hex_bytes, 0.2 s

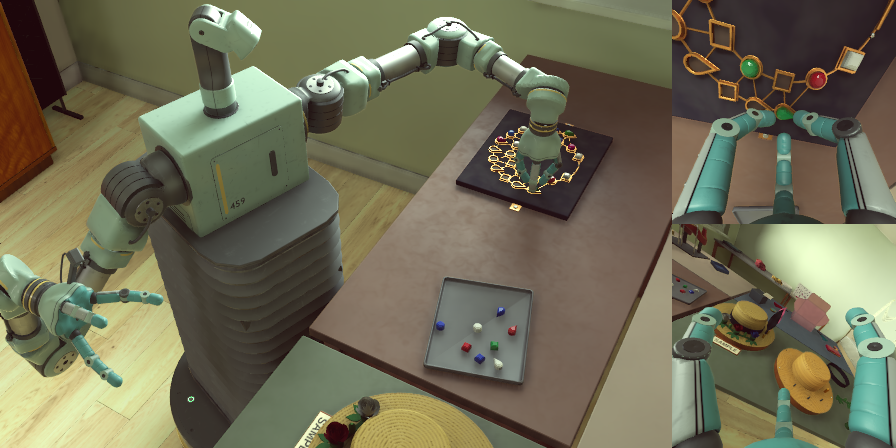R -387 928 765, 90 7 -44, -44 -5 -90, 142, tips 0 -82 147, 71 41 147, -71 41 147. L 397 1172 1378, 0 100 0, 98 0 21, 24, tips 0 21 146, 17 -10 146, -17 -10 146. Base. Camera 1222, -4 68 73, 100 6 0

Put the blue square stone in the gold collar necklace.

8008007FB8008008000008008008008008008008008008006ED7537947E8800941CEC800800800800800800800800800800800800
